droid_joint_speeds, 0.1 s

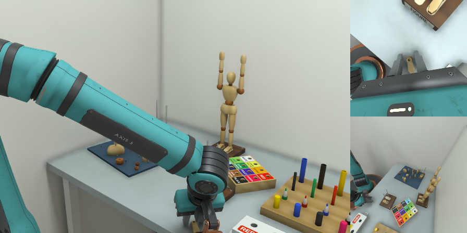R joints 41 -15 138 30 63 70, 407 -172 16, 27 36 -89, 80 -60 0, 30. Camera -200 -627 577, 71 61 -34, 66 -75 2

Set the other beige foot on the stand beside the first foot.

[-0.02, 0.00, 0.00, 0.00, 0.00, 0.02, 1.00]
